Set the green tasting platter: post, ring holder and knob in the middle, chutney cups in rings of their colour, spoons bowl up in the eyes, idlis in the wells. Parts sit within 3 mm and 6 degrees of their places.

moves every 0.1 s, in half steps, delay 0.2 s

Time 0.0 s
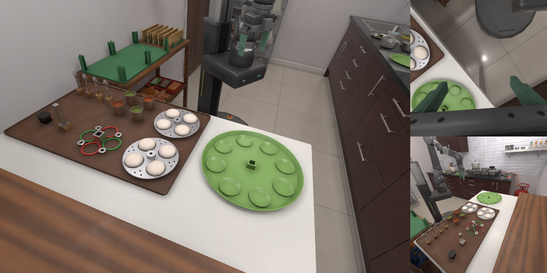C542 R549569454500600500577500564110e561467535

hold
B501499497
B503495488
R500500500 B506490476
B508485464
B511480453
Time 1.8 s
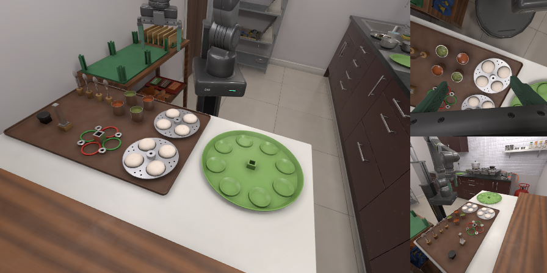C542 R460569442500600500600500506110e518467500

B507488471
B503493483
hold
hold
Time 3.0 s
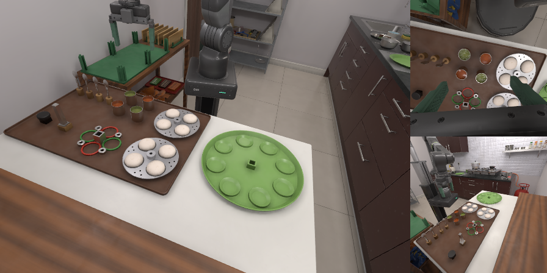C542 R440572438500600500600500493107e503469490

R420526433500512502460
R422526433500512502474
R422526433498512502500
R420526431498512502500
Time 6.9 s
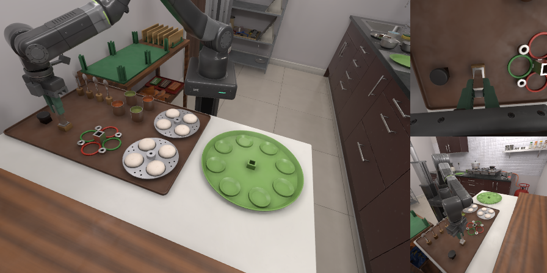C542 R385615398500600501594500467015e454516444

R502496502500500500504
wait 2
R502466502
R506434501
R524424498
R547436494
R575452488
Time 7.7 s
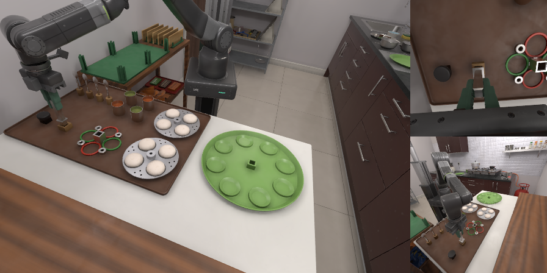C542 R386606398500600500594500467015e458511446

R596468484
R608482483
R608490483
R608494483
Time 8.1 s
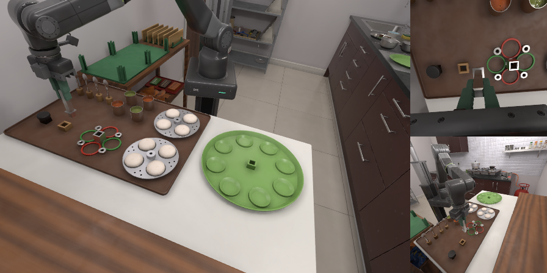C542 R402598395500600500594500467015e470499448

R608496483
R610500483
R610502483
R608504483
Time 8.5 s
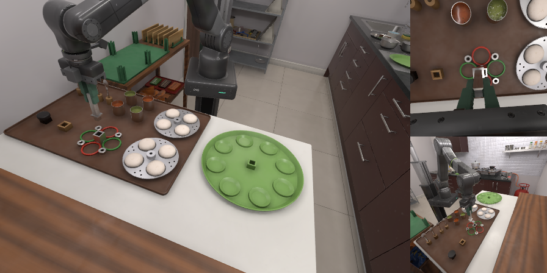C542 R425597391500600500594500467015e483491449

R608504483
R608506483
R608506483
R608506483
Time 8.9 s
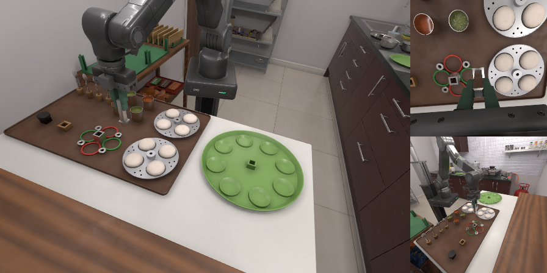C542 R449599388500600501594500467015e495487449

R610504483498500500500
R610504483
R608504483
R606506483
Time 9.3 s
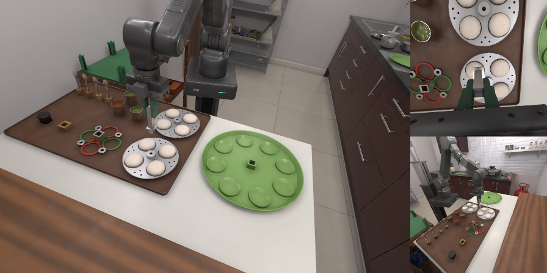C542 R472600384500600500594500467015e506485450

R606506483
R608506483
R608508483
R608508483
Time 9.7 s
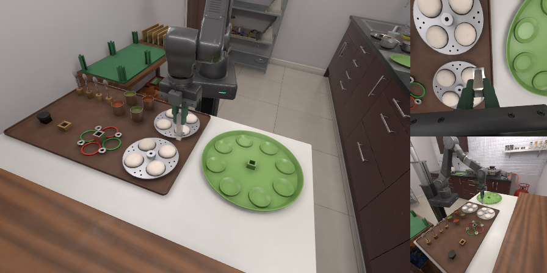C542 R495602380500600500594500467015e517484449

R608508483
R606508483
R606508483
R606508483
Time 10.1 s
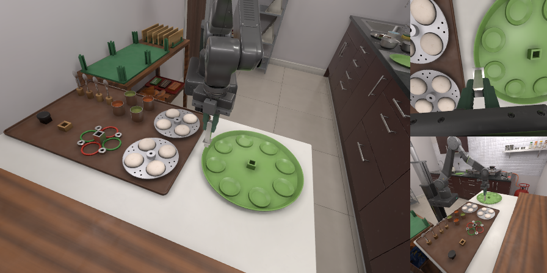C542 R518604376500600500594500467015e528486447

R604508485
R594506486
R581506489
R559504491
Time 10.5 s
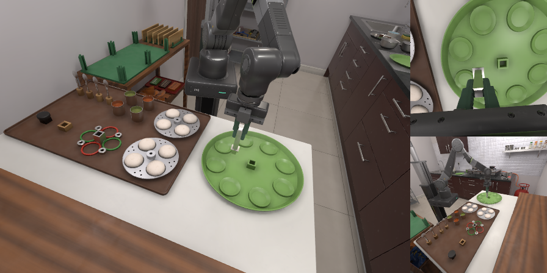C542 R541606373500600500594500467015e539489444

R537502495500498500500
R516498497
R504498500
hold
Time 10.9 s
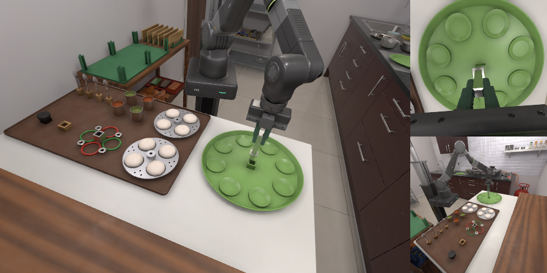C542 R553607371499600500595501468015e543491443

hold
hold
hold
R496498502
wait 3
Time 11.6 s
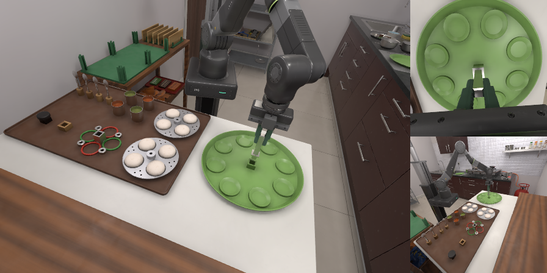C542 R552607371500600500595500468015e543492443

R496500496500502500500
R495504490
R495510492
R498512498
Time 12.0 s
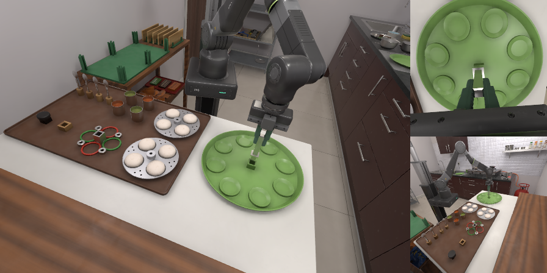C542 R552608369499600500594501467015e543492442

R500518502
R500524502
R500526502
R498524502
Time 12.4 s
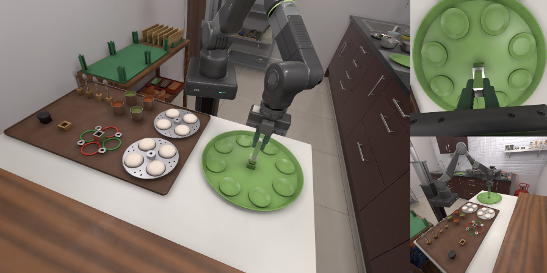C542 R552612369500600500594500467015e544494440

R498512502
R498502502
hold
hold
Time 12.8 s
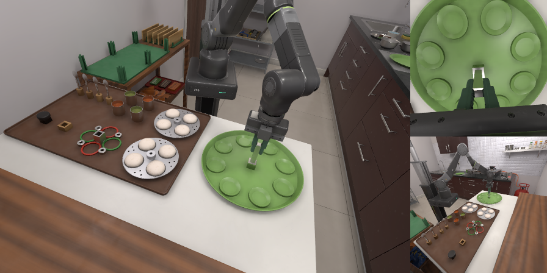C542 R552615369500600500594500467015e544496439

R498500502500500500519
hold
hold
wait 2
R500498502
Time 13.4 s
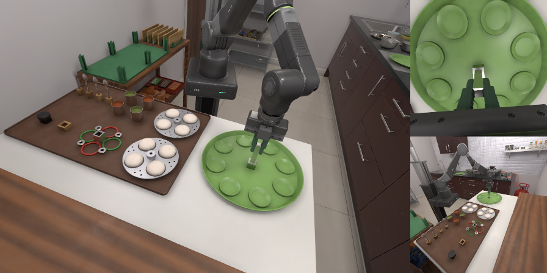C542 R552616369500600500594500467034e544496438

hold
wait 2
R500460502
R496426502500500500516
R475418506
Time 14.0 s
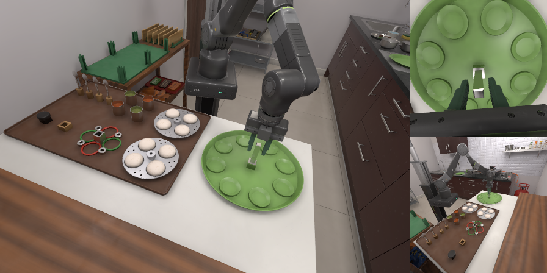C542 R552615369500600500594500467034e544495440

R451438508
R423460511
R402478514
R394492517
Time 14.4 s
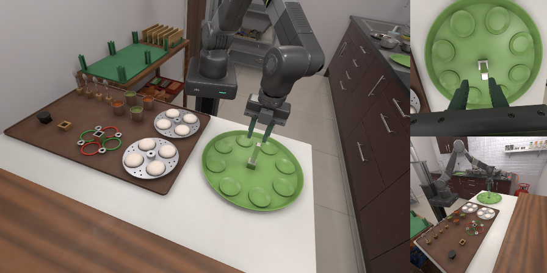C542 R545600370500600500594500467050e537488446

R392502517
R392512517
R394518517
R394520517
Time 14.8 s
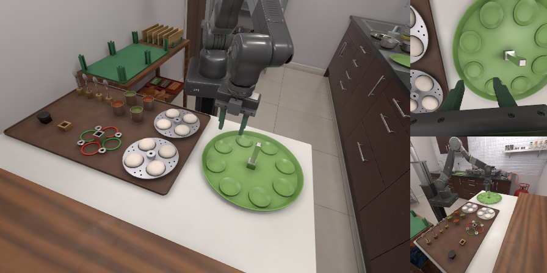C542 R522599373500600500594500467050e527486447

R394522517
R394522517
R396520517
R396518515
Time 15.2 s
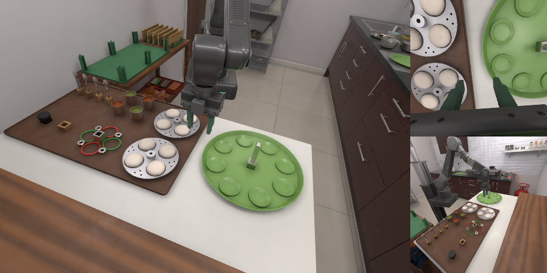C542 R499604376500600500594500467050e516487445

R394516515
R394518517
R396520517
R396520517
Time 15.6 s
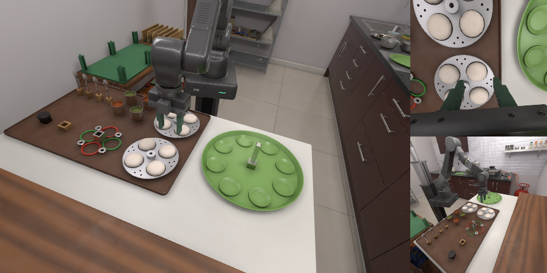C542 R476608378500600500594500467050e504490443

R396520515
R396520517
R396518517
R396518515
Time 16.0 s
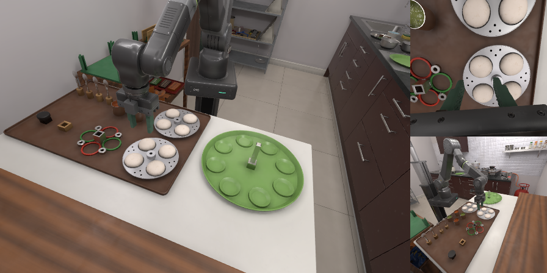C542 R454613381500600500594500467050e492495440

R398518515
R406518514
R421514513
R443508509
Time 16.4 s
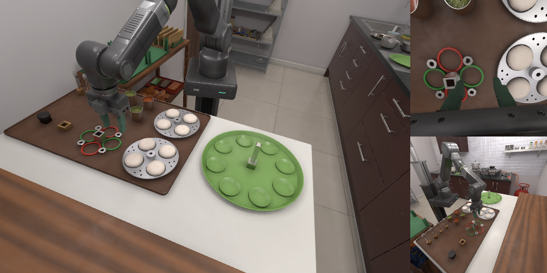C542 R431617384500600500594500467050e479502439

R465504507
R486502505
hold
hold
